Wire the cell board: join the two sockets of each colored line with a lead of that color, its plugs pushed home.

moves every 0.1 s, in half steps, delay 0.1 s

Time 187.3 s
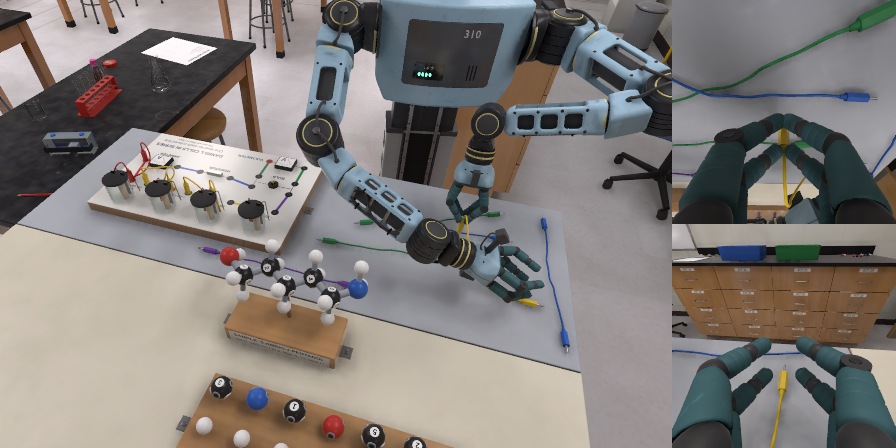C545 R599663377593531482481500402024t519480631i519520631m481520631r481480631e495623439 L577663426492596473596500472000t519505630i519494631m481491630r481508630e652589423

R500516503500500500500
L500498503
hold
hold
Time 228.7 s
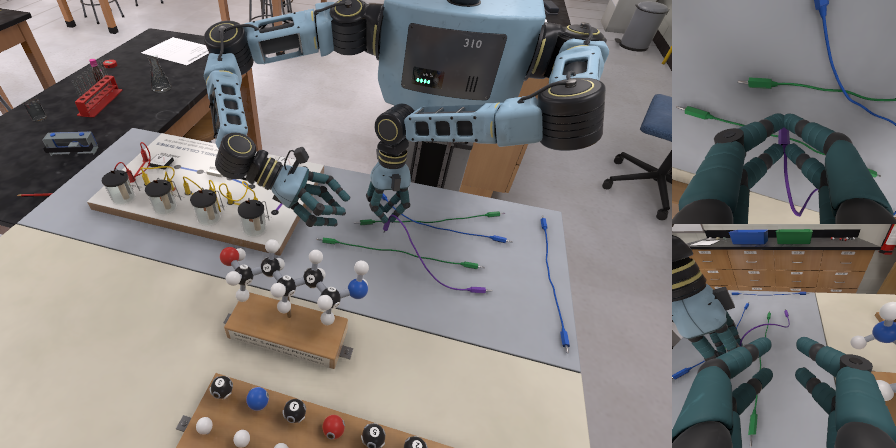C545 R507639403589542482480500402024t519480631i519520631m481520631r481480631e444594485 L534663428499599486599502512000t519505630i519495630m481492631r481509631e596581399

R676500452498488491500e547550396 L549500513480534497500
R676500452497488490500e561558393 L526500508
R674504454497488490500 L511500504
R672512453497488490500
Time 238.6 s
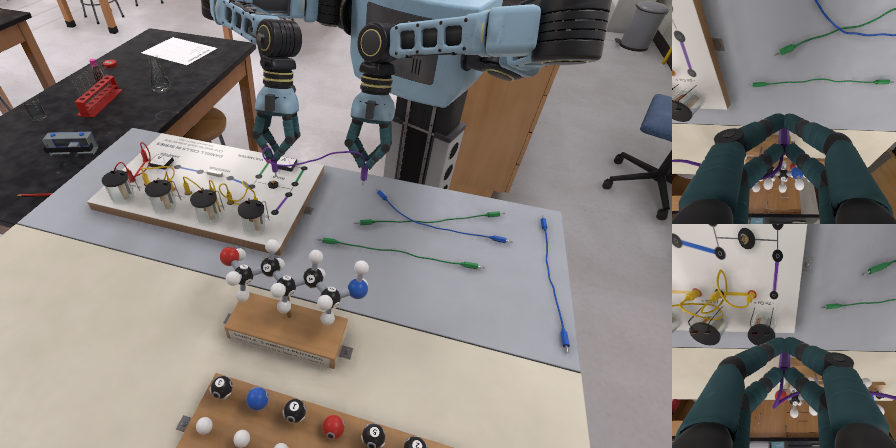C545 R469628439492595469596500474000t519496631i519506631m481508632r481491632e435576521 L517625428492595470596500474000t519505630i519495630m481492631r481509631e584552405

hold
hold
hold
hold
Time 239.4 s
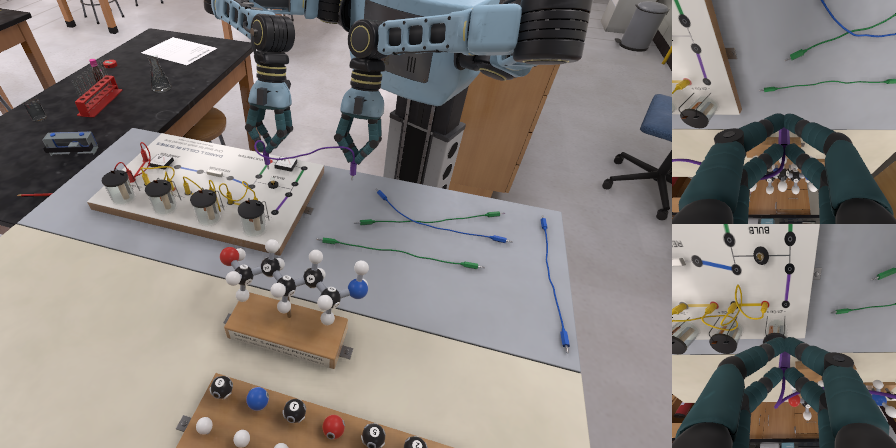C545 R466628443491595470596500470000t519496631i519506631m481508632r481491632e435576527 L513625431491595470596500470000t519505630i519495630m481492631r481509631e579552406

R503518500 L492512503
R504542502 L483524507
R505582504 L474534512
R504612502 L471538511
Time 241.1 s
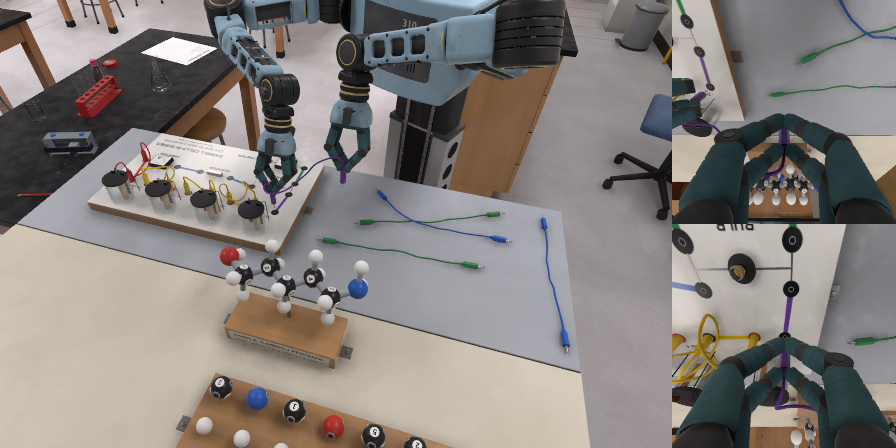C545 R467657443490595471596501470000t519496631i519506631m481508632r481491632e435588524 L508632433491595471596500470000t519505630i519495630m481492631r481509631e571554406

R503518500
R503516500
R501516502
R501516502
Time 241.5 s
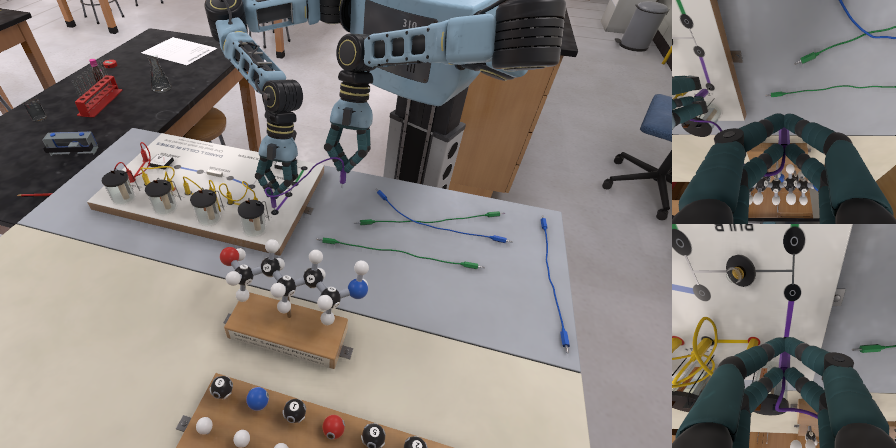C545 R467660443488596473595504470000t519496631i519506631m481508632r481491632e436589522 L508632432491595471596500470000t519505630i519495630m481492631r481509631e571554406

R501518502
R501520502
R501524502
R501524502
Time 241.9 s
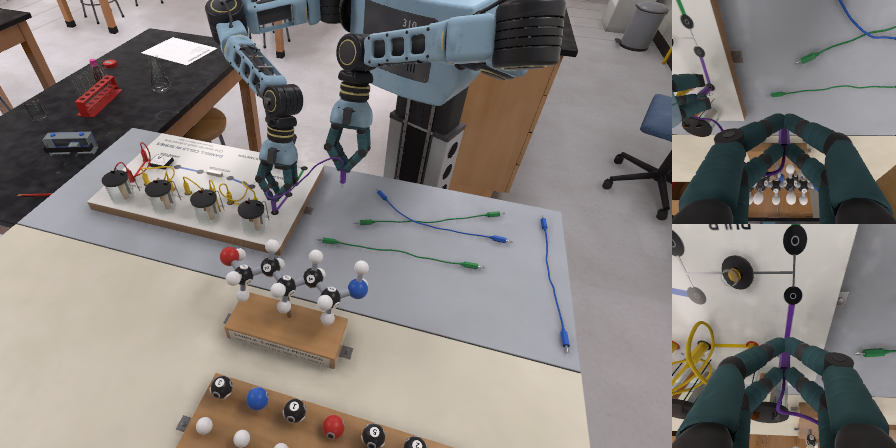C545 R467663443488596473595504471000t519496631i519506631m481508632r481491632e436591521 L508632433491595471596500470000t519505630i519495630m481492631r481509631e572554406

R501524502
R501524502
R501522502
R500518503r500523488
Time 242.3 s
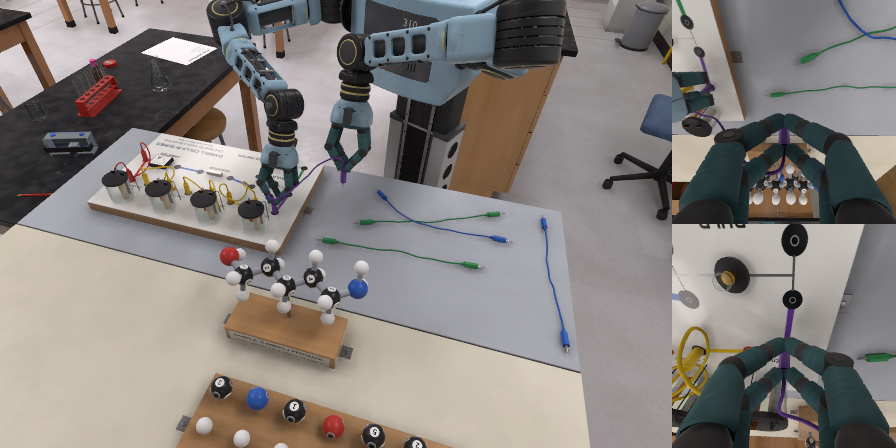C545 R467665443488595472596504471000t519496631i519506631m481508632r481491632e436592521 L508632433491595470596500470000t519505630i519495630m481492631r481509631e571554406

hold
hold
R500514503t500512494m500479489
R500508503t500506496i500487493m500486492r500515492
R500504503t500495499i500501498m500499497r500502497
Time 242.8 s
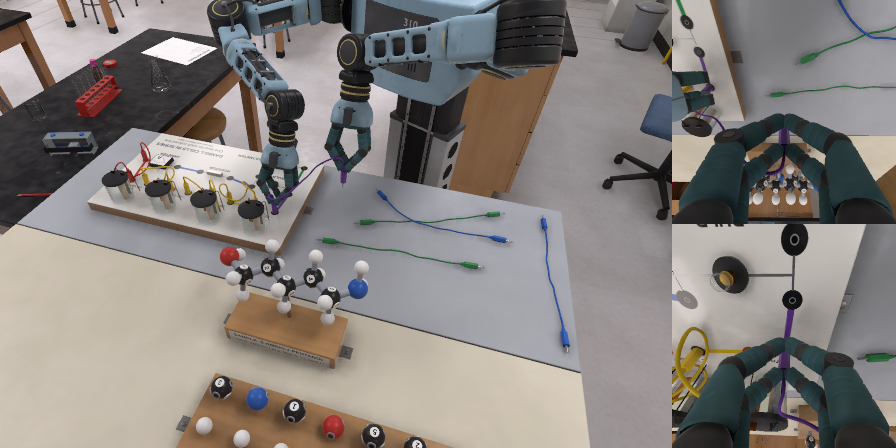C545 R467665443487595472596504471000t519496631i519506631m481508632r481491632e436592522 L508632433491595470596500470000t519505630i519495630m481492631r481509631e571555406

R500500503t500487500i500511500m500509499r500492499
R501496502t500488501i500512501m500510501r500490500
R502492503i500510501m500511501r500489500
R504484509m500507501r500494501
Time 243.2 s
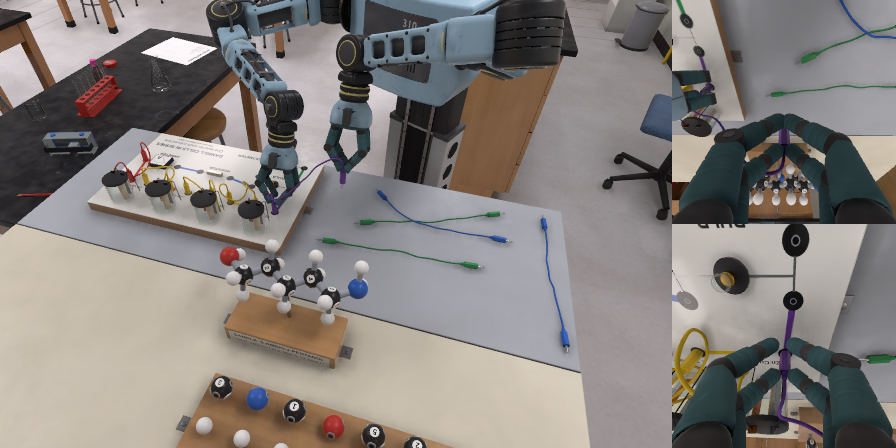C545 R467666443488596473596504471011t519485631i519513631m481513630r481487631e436592521 L508632432491595471596500470000t519505630i519495630m481492631r481509631e572555406

R506474518m500502500r500499500 L502500503
R510452530m500499500 L498502507
R506430542 L489506513
R490412557 L470514527
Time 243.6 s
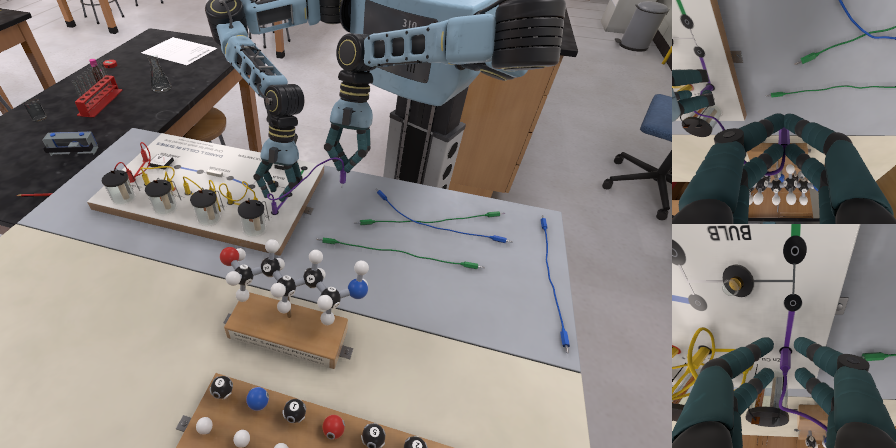C545 R468662445488596473595504470019t519482631i519518631m481519631r481481631e435591523 L508632433491595471596500470000t519505630i519495630m481492631r481509631e571554406

R465406570 L449524545
R428408581499500498500 L426536565
R395416590498500497500e494464644 L409544579
R374422595e505474658 L400548586
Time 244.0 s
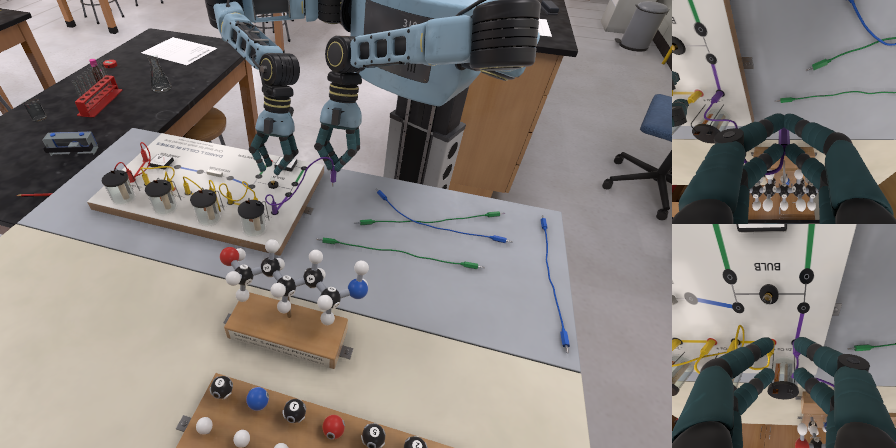C545 R463648455488595473595504470019t519482631i519518631m481518631r481482631e433585536 L501635438491595470596500471000t519505630i519495630m481492631r481509631e561556410

R368426594496500495500e519482650 L398550590
R382434582 L402552587
R404446568 L410556581
R436464545499500498500 L429560562
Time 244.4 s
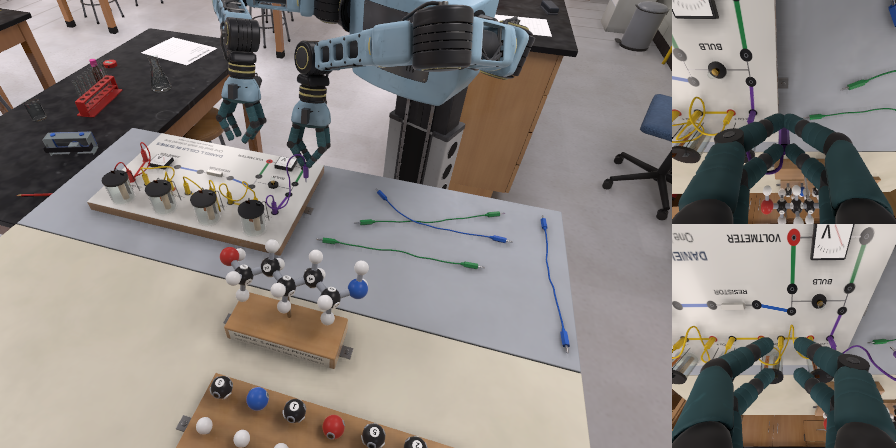C545 R443636469490595471596501470019t519482631i519518631m481518631r481482631e434581560 L485643451492595470596499471000t519505630i519495630m481492631r481509631e543562420

R463478524 L450564544
L473558525
L488548511
L498530504
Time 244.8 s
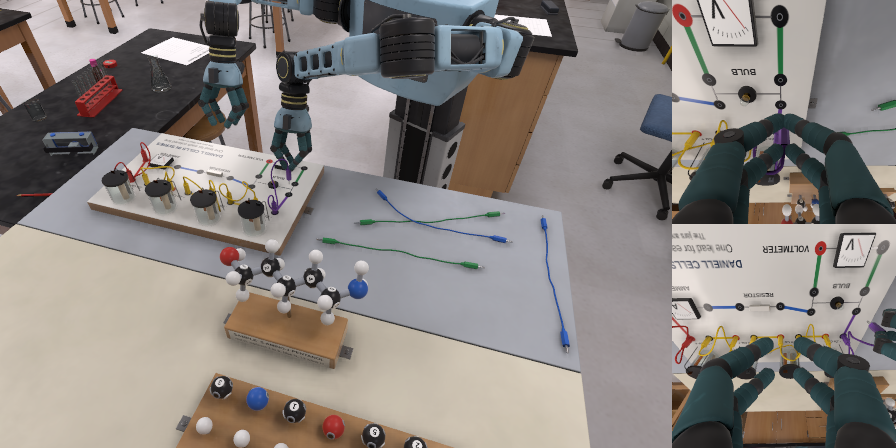C545 R435632475491595470596499471019t519482631i519518631m481518631r481482631e436581567 L475653460492595470596499471000t519505630i519495630m481492631r481509631e533570429

hold
hold
hold
hold
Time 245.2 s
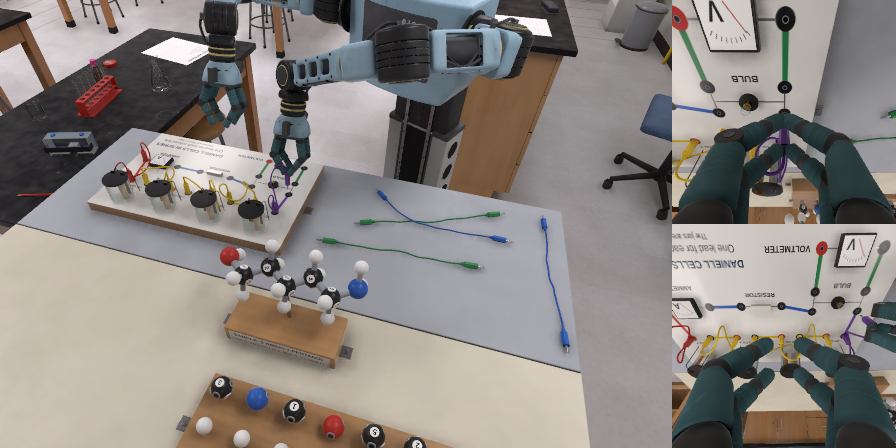C545 R434632475491595471596500470019t519482631i519518631m481518631r481482631e436581567 L474657460491595470596500470000t519505630i519495630m481492631r481509631e532573430

hold
hold
L504498499
R506498501 L503498498
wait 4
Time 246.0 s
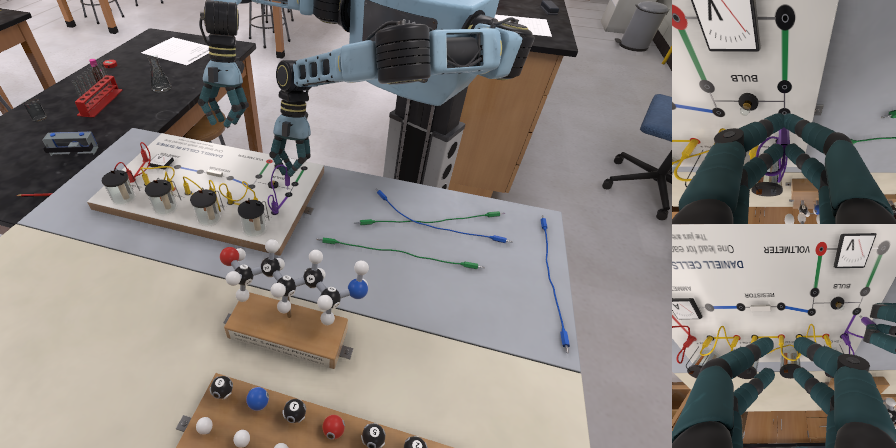C545 R435632475491595471596500470019t519482631i519518631m481518631r481482631e436581567 L474657460491595470596500470000t519505630i519495630m481492631r481509631e532572430

L503508500503500498500
L504516499506500495500
L504520499
L502518499
L503516500
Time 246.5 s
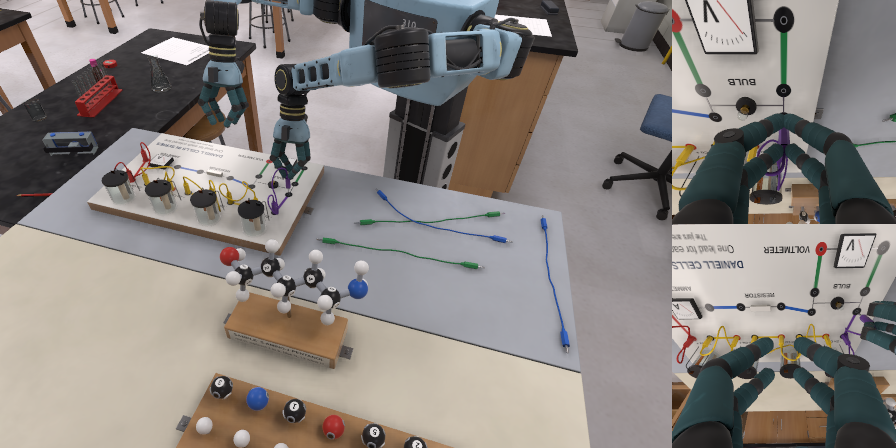C545 R435632475491595471596500470019t519482631i519518631m481518631r481482631e436581567 L475659460493596473596499470000t519505630i519495630m481492631r481509631e532574430

L503516500
L503516500
L503518500
L503520500
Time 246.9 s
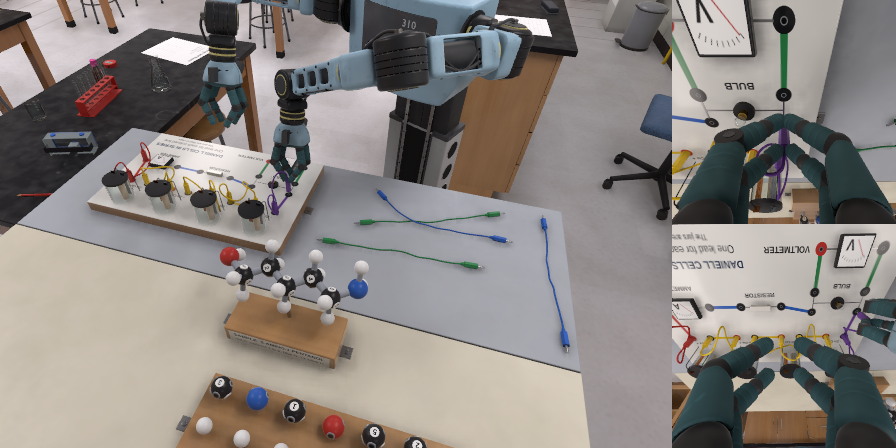C545 R435632475491595471596500470019t519482631i519518631m481518631r481482631e436581567 L474662460493596473596499470000t519505630i519495630m481492631r481509631e531576430

L503524500
L503526500
R502500499 L503524500
L503524498
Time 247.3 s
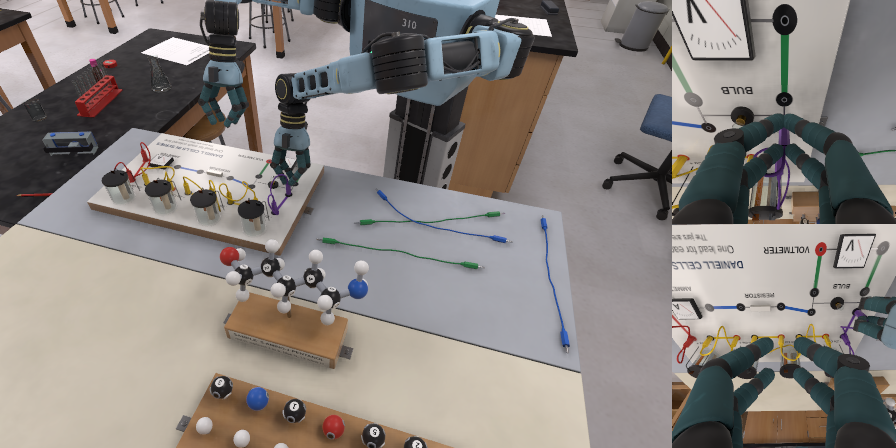C545 R435632475491595470596500470019t519482631i519518631m481518631r481482631e436581567 L474665460493596473596499470000t519505630i519495630m481492631r481509631e531577431

L502520499
L502518499m500519490
hold
hold
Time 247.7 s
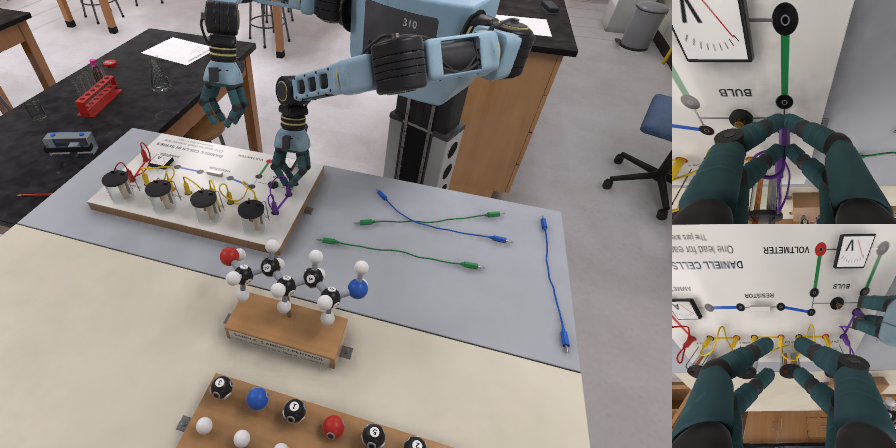C545 R435632475491595470596500470019t519482631i519518631m481518631r481482631e436581567 L474666460492596472596499470000t519505630i519495630m481493631r481509631e530578431

hold
R500500500504508499500t500498500i500502500m500502500r500498500 L503512498t500491495i500515492m500516492r500482491
R500500500510516497500 L504508499t500500498i500505496m500506496r500492496e502496499
R499500498520530493500i500502500 L504502499t500509501i500492500m500494500r500504500
R499502498528542487500 L503496500t500512501i500487501m500490501r500509501
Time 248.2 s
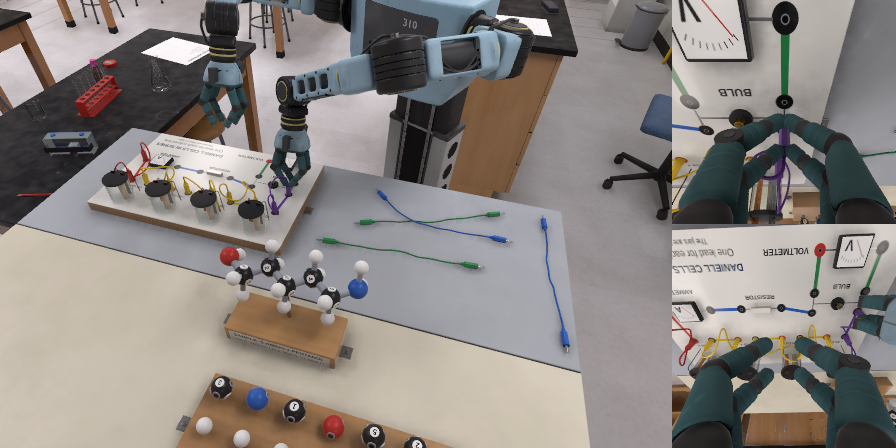C545 R435632475491596473595500467022t519481631i519519631m481519631r481481631e436581566 L474666460492596472596499470000t519506630i519495630m481492630r481509630e530578431

R499502498533552483500 L503494500m500489501r500510501
R497504500535558480500 L503492500m500490502r500510501
R497502500534560475500 L506486505m500496500r500505500
R494504499534562472500 L508476514t500503500i500497500m500497500
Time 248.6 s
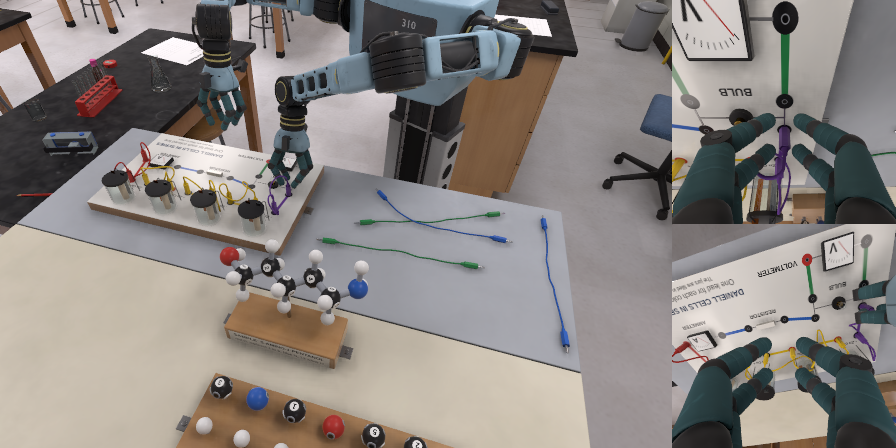C545 R434633475494599490583499444023t519480631i519520631m481520631r481480631e434580557 L474665460493596473595499470018t519517631i519483631m481482631r481518631e530577431

R492504499532562469500e495494442 L512454526m500499500
R490506497528562467500 L512434536502498499500
R489506498524562465500 L506416538512490496500
R487506499520562463500 L494408532525480494500
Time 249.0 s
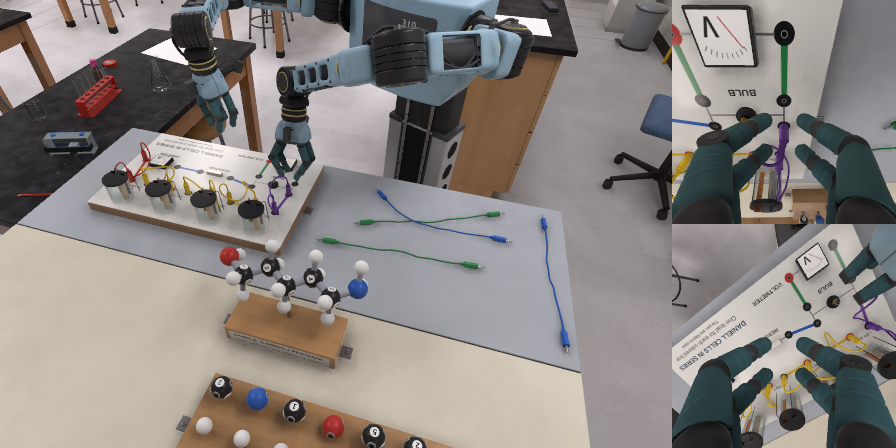C545 R433634475511599508559500420023t519480631i519520631m481520631r481480631e432579548 L475660463493596473596499471024t519520631i519480631m481480631r481520631e531574431

R486506501518562460500 L476414518544466492500
R484506499515562459500 L457426499560452491500
R481508501511562457500 L445446486575442494500
R481508501506562458500 L439462475582438500500
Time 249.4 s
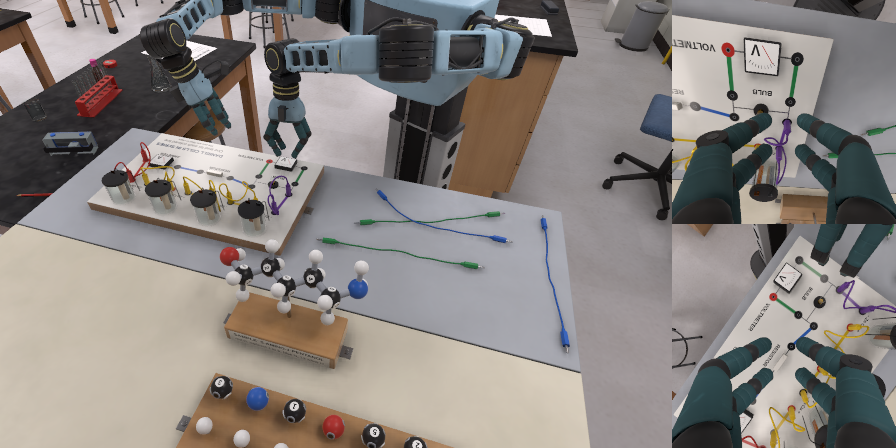C545 R431635476535593510529499404023t519480631i519520631m481520631r481480631e432581544 L472646468499600491599499485024t519520631i519480631m481480631r481520631e533572428

R481510504504562458500 L439476471583436508500
R480508507499562458500e499520518 L442484468583434516500
R480510510495562456500 L446490468581434522500
R480510510491562457500 L448494466579432529500
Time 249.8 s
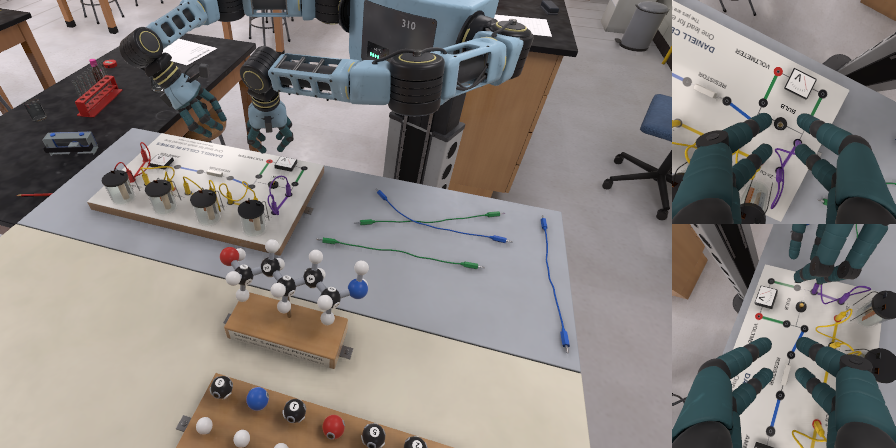C545 R428636475557582497495500400024t519480631i519520631m481520631r481480631e432585545 L462641465493594535598500520024t519520631i519480631m481480631r481520631e538582420

R478510511486564458500 L451496467576432539500
R479510513485562459500 L453498467572432544500
R481510514482560461500 L459500471568434549500
R482510516480558465500 L463500473560438551500
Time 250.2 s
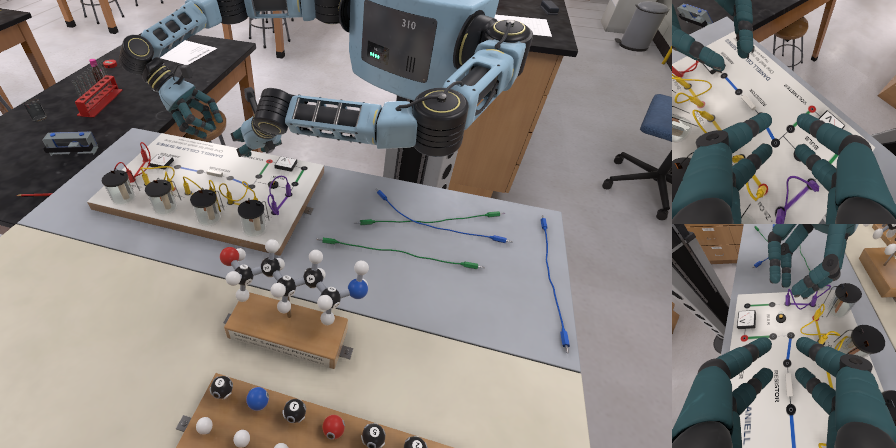C545 R424638476569566470461499408024t519480631i519520631m481520631r481480631e433589553 L453639461461568561584501554024t519520631i519480631m481480631r481520631e550596411

R485508513483548473500 L473502477546448546500
R490506510486536481500 L481502484533460535500
R495504506492522489500 L491502492519476523500
hold
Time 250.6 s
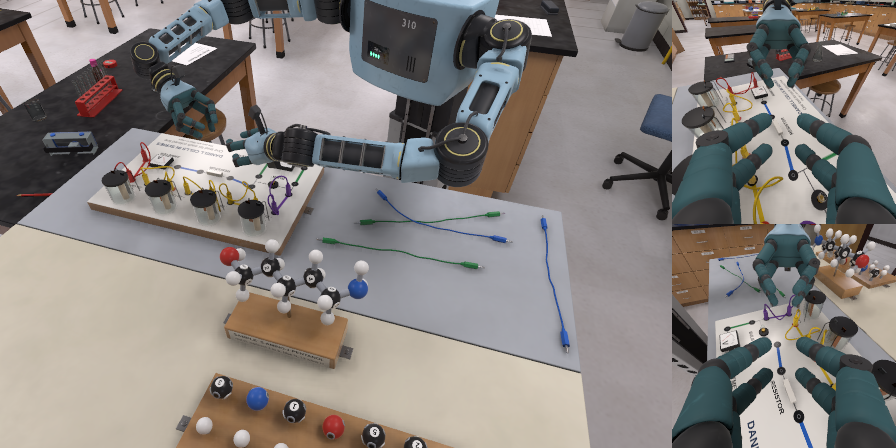C545 R421639478567550445437500422024t519480631i519520631m481520631r481480631e435592563 L446639457429537560565500576024t519520631i519480631m481480631r481520631e561611409

hold
hold
hold
hold
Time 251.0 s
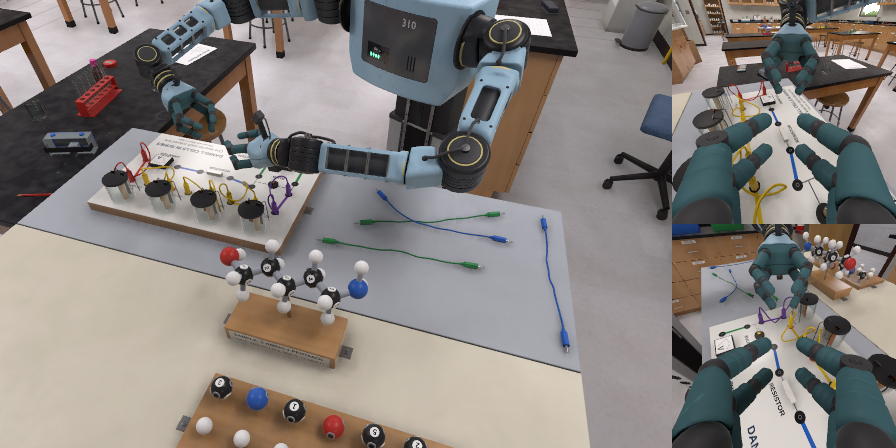C545 R421639478566547441433500425024t519480631i519520631m481520631r481480631e436592564 L446639456424531558561500580024t519520631i519480631m481480631r481520631e562614410

hold
hold
L504498502
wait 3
B499501504
B497505515
B493510531
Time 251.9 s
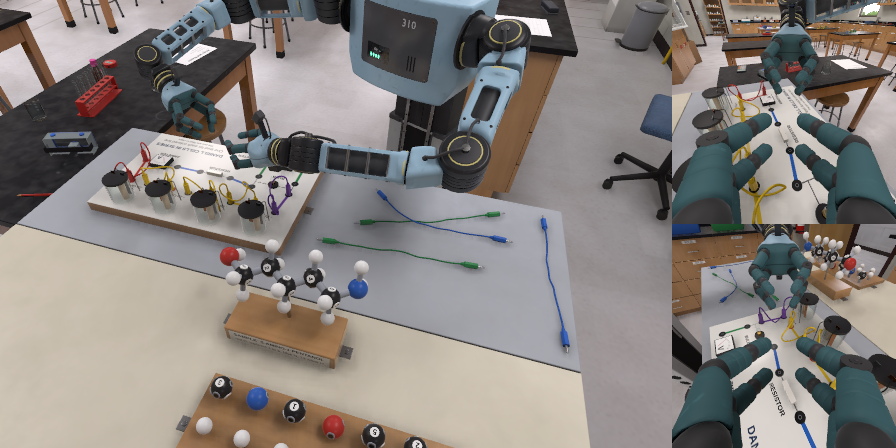C545 R421639478566547442434500425024t519480631i519520631m481520631r481480631e436592564 L446639456424531557560500580024t519520631i519480631m481480631r481520631e563614410

B489515547
B486519559
B484522566
B483522570
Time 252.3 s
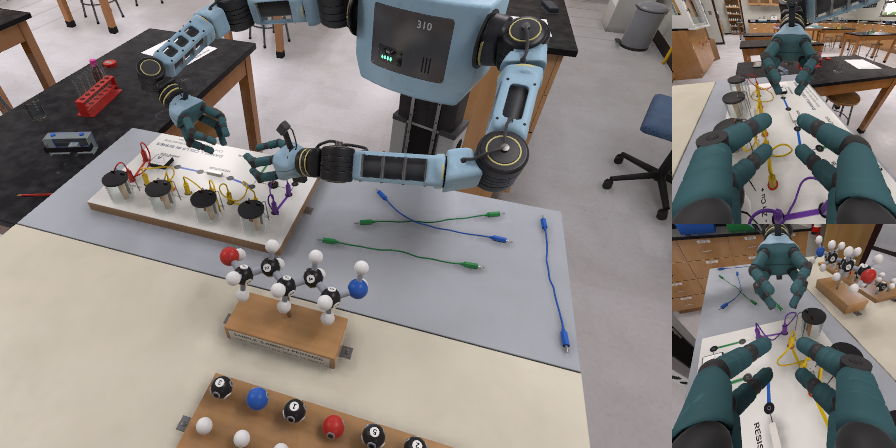C545 R434639460573547450444500417024t519480631i519520631m481520631r481480631e438592548 L462639442418531547550500587024t519520631i519480631m481480631r481520631e584614411

B483522569
B485520564
B487517554
B490513542
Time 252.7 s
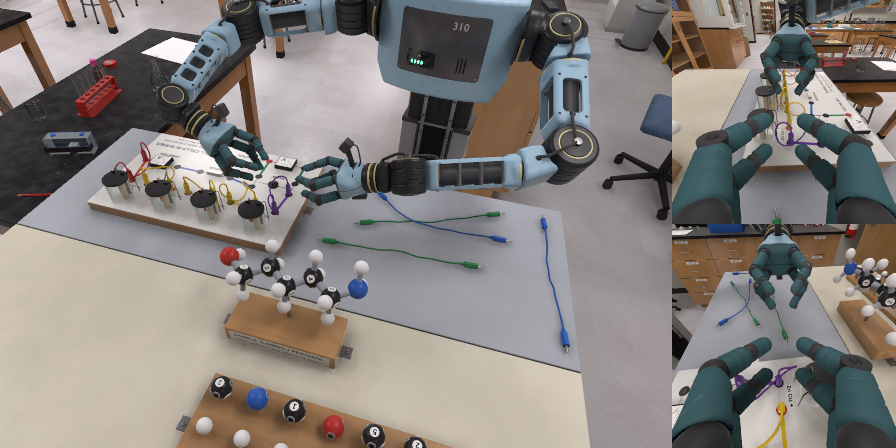C545 R461639436581547466462500408024t519480631i519520631m481520631r481480631e446592523 L491639424410531530531500595024t519520631i519480631m481480631r481520631e617614418

B494508526
B498503511
hold
hold
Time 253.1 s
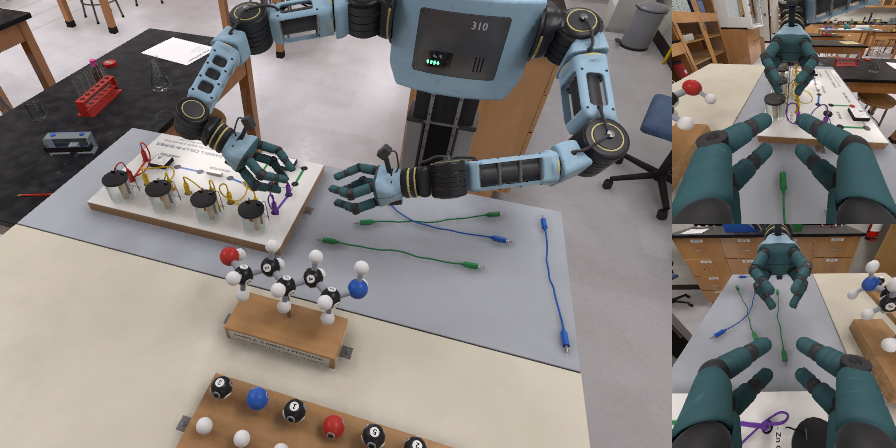C545 R474639428584548474470500405024t519480631i519520631m481520631r481480631e451592512 L505639418407531522523500597024t519520631i519480631m481480631r481520631e630614424

hold
hold
L507500502
L504516502
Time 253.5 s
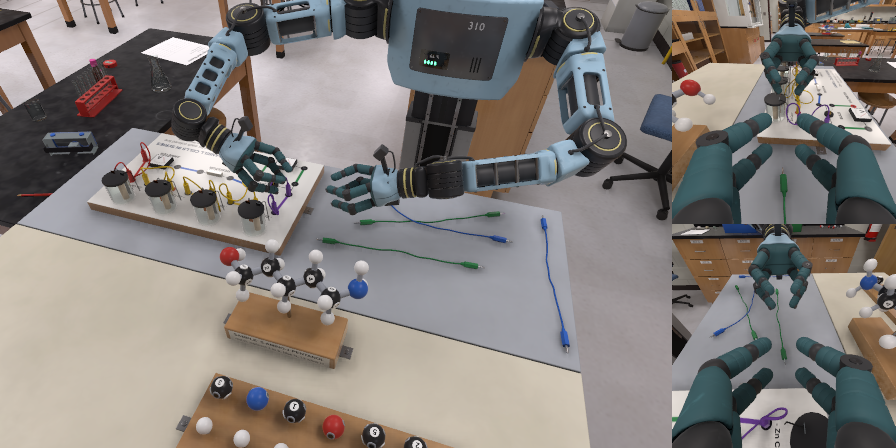C545 R472639428584547473470500405024t519480631i519520631m481520631r481480631e451592513 L504639418408531522523500597024t519520631i519480631m481480631r481520631e630614424

L501538502
L501574502
L501604502
L504620502501498502500
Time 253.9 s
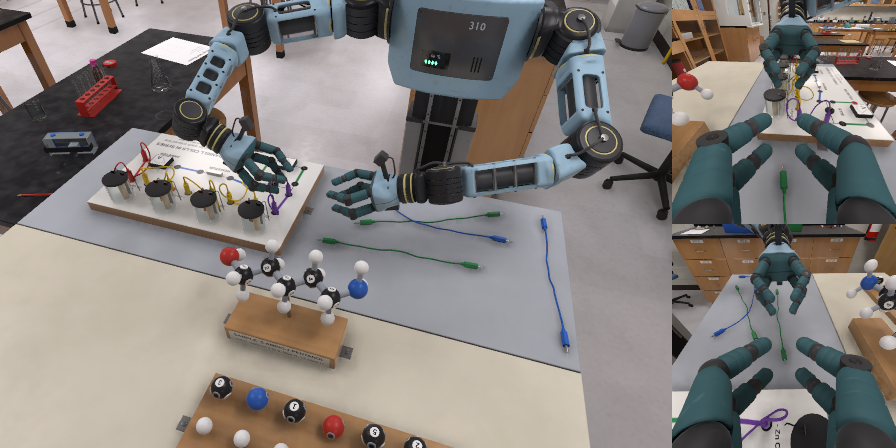C545 R473639428584547473470500405024t519480631i519520631m481520631r481480631e451592513 L504644418408531522523500597024t519520631i519480631m481480631r481520631e629618425

L504618505
L504594502
L504566502
L504536502
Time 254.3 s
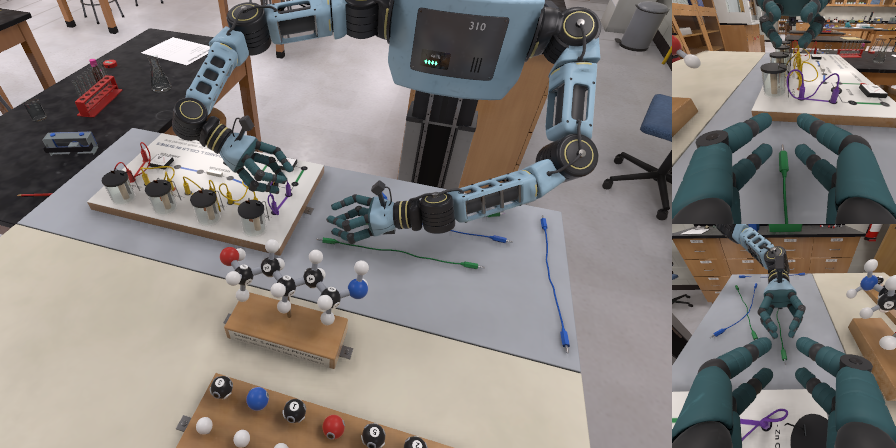C545 R473639428584547473470500405024t519480631i519520631m481520631r481480631e451592513 L504662418407530522523500597024t519520631i519480631m481480631r481520631e625629433

L502516503
hold
hold
hold
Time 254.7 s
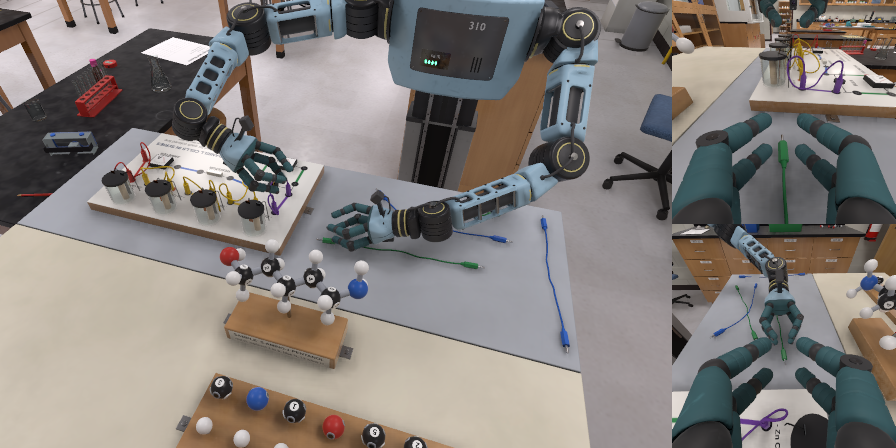C545 R473639428584547473470500405024t519480631i519520631m481520631r481480631e451592513 L504667418407530521522500597024t519520631i519480631m481480631r481520631e624631436

hold
L503498500
L503500500t500495500i500505500m500505500r500495500
L504508502500496500500
L504518502500492500500m500505500
L505530504499490498500t500498499i500504499m500504499r500496499e500520520
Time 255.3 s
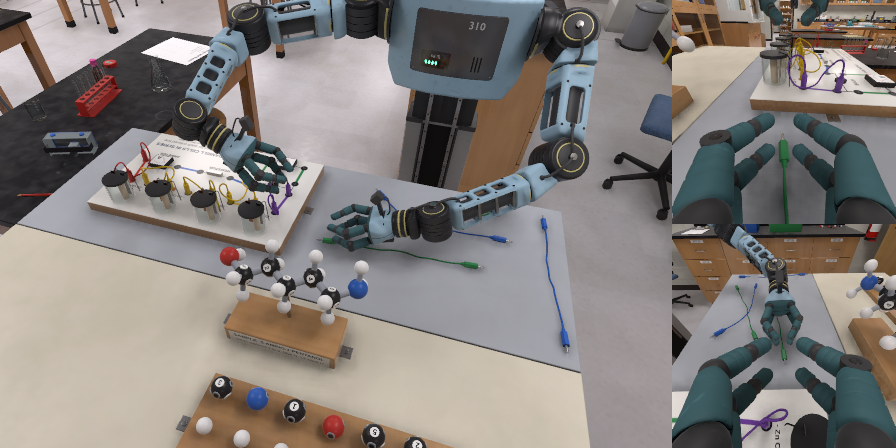C545 R473639428584547473470500405024t519480631i519520631m481520631r481480631e451592513 L504668418407531520521500598017t519516631i519484631m481483631r481516631e624631436

L505536504499490498500t500494498i500510497m500510497r500490497
L504534505t500498500i500504499m500504499r500496499e493528530
L502526503t500494498i500509496m500509496r500491496e490526530
L503516500t500502502i500495502m500496502r500504502e489518523
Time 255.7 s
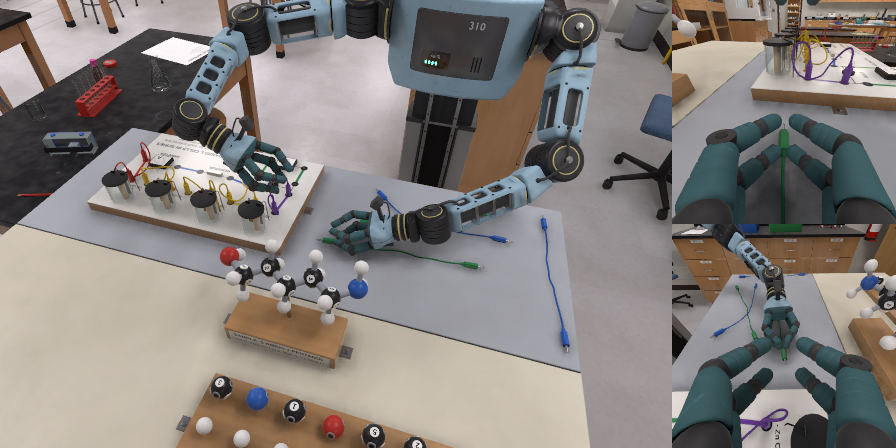C545 R473639428584547473470500405024t519480631i519520631m481520631r481480631e451592513 L504673419406531516517500599006t519512630i519490630m481490629r481510629e624634439

L503508500500498500500t500503501i500495502m500495502r500505502e492510513
Lm500493503r500507503e495504506
Lt500496500i500503501m500502501r500498501
Lt500495500
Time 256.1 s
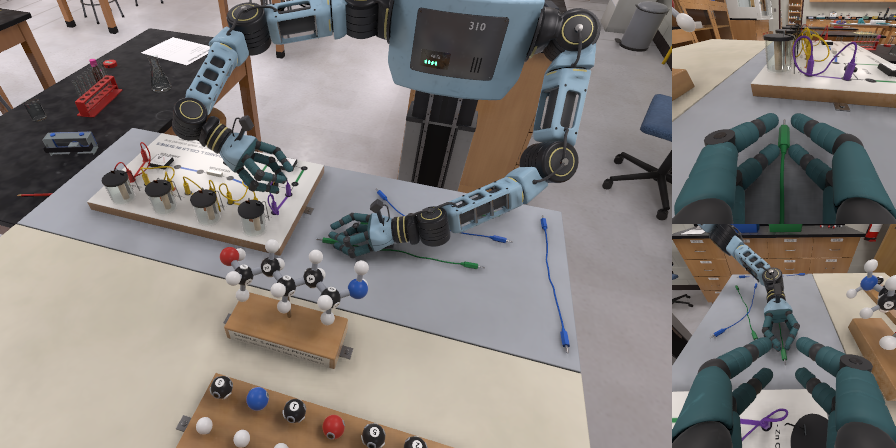C545 R473639428584547473470500405024t519480631i519520631m481520631r481480631e451592513 L504675418406531515516500599012t519514631i519487631m481487631r481513631e623637442

Lm500504500r500496500
Lt500495500i500505500m500505500r500495500
Lt500495500i500505500m500506500r500495500
Lm500503500r500499500
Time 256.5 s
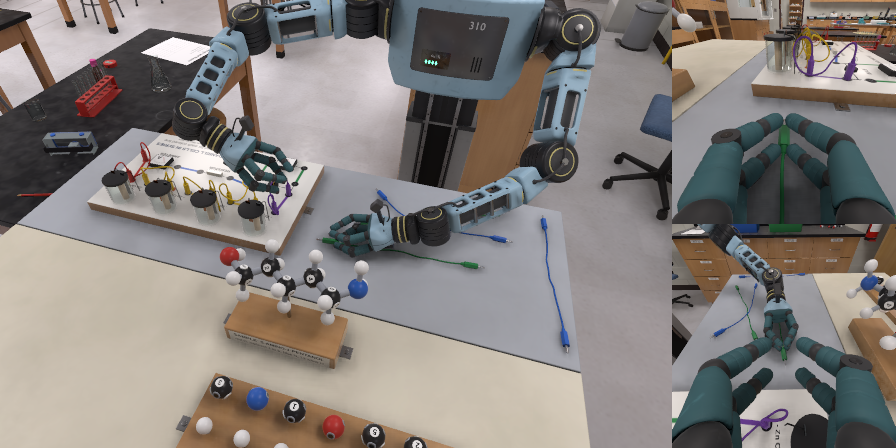C545 R473639428584547473470500405024t519480631i519520631m481520631r481480631e451592512 L504675418406531515516500599000t519508631i519492631m481490632r481510631e623637442

Lt500499499i500504498m500506498r500495498
Lt500492496i500513494m500515493r500486494
Lt500488494i500520490m500521489r500479490
Lt500487494i500520489m500522488r500478489
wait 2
L504492502
